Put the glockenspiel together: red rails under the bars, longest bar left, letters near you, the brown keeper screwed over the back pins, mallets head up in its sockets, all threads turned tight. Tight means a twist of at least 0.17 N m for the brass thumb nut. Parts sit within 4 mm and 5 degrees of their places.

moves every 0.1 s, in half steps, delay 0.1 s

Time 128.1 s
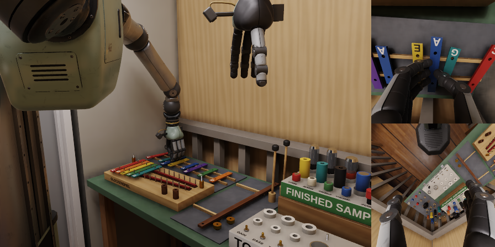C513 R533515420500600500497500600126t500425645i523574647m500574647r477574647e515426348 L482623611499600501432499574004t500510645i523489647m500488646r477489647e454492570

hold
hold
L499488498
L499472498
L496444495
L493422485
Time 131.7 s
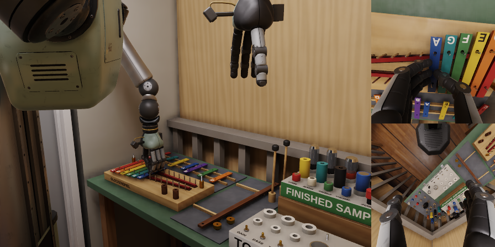C513 R533515420500600500497500600126t500425645i523574647m500574647r477574647e515426348 L464616557499600501427499569001t500510645i523489647m500491645r477489647e429479569

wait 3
Lt500494497i500504498m500499500r500505498
Lt500501499i500500499m500497501r500500499
Lt500506500i500497500m500495502r500497500
Lt500506500r500496500
Lt500507500i500497500r500496500
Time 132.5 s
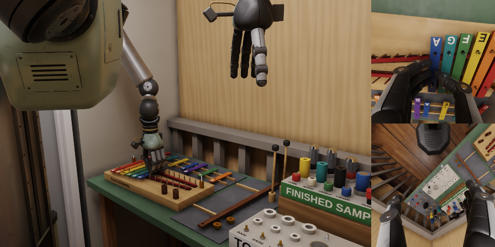C513 R533515420500600500497500600126t500425645i523574647m500574647r477574647e515426348 L464617557499600501427499569005t500512645i523488647m500489645r477488647e429479569

Lt500504500m500495502
Lt500502500m500494502r500499500
L499498498
L499488498m500493502
L503476500t500502501m500498501
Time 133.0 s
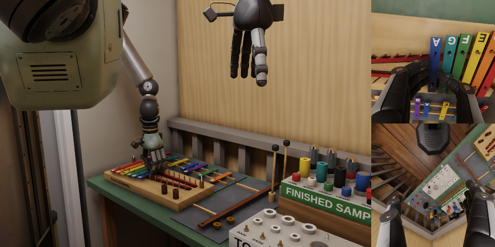C513 R533515420500600500497500600126t500425645i523574647m500574647r477574647e515426348 L464616557498600500427499569013t500516644i523486646m500485647r477485647e429479569

L524470513500502500500t500501501m500501500
L549474530
L570484546500502500500t500499500
L582496554500504500500
L590500557
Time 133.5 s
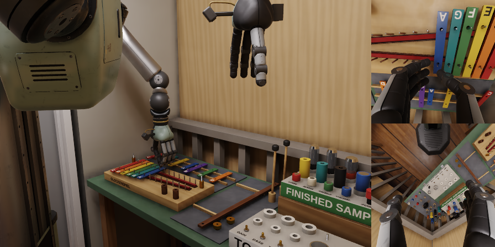C513 R533515420500600500497500600126t500425645i523574647m500574647r477574647e515426348 L476611565499600500428499570014t500517645i523486646m500485647r477485647e430479570

L590498557502504499500
L586498556502504499500
L584500552
L573514546502502499500
L562528536502504499500
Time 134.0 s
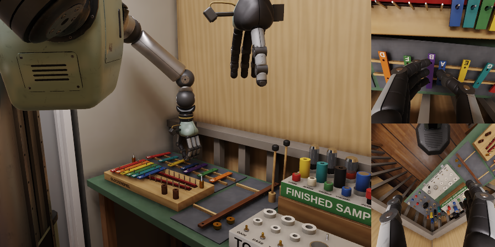C513 R533515420500600500497500600126t500425645i523574647m500574647r477574647e515426348 L500612581499600500430499572014t500516645i523486646m500485647r477485647e447486571

L532530520
L510524505
L498514501
L496506498
hold
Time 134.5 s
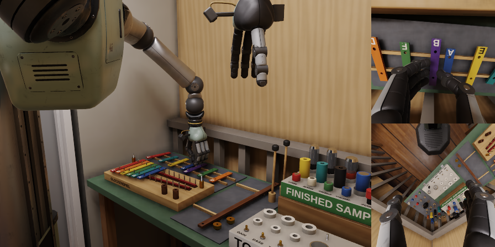C513 R533515420500600500497500600126t500425645i523574647m500574647r477574647e515426348 L507619585499600500432499573013t500516645i523486646m500485647r477485647e458491569

hold
hold
hold
hold
hold
hold
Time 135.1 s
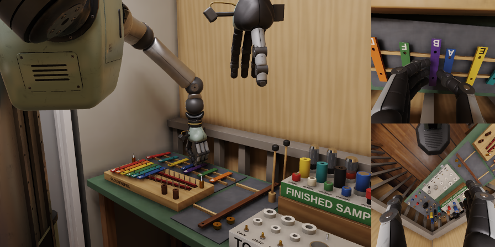C513 R533515420500600500497500600126t500425645i523574647m500574647r477574647e515426348 L507619585499600501432499573013t500516645i523486646m500485647r477485647e458491569

hold
L499508498
L497520500
L497520500
L500516500
L499508498
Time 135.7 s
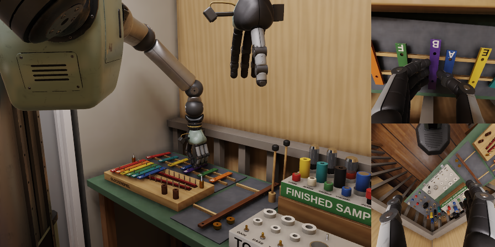C513 R533515420500600500497500600126t500425645i523574647m500574647r477574647e515426348 L506622585499600501432499573013t500516645i523486646m500485647r477485647e460493569

L497502497
hold
L499498498
hold
hold
Lt500498500i500501500m500503500r500502500
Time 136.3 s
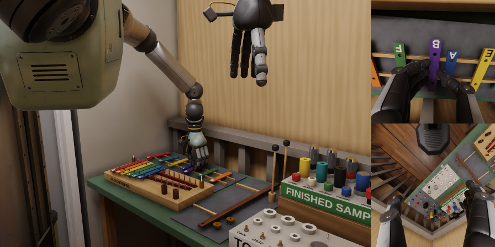C513 R533515420500600500497500600126t500425645i523574647m500574647r477574647e515426348 L506624585499600501432499573013t500516645i523486646m500485647r477485647e461494569

Lt500494500i500505500m500506500r500505500
Lm500506500r500506500
Lt500494500i500505500m500501499r500506500
Lt500494500i500505500r500506500
Li500501500m500502500r500501500
Lt500496498i500502499m500504500r500503499
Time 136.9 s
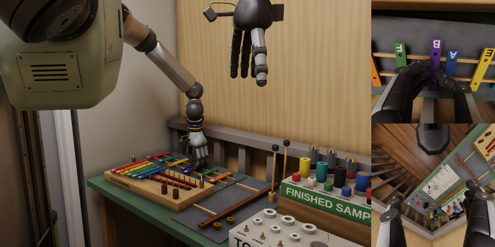C513 R533515420500600500497500600126t500425645i523574647m500574647r477574647e515426348 L507624585499600501432499573004t500511646i523490647m500488646r477490648e461494569

Lt500493496i500504498m500506499r500505498
Lt500490494i500506497m500506497r500507496
Lt500490495r500506497
hold
Li500505498m500506498
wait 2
L497490497
L497474497
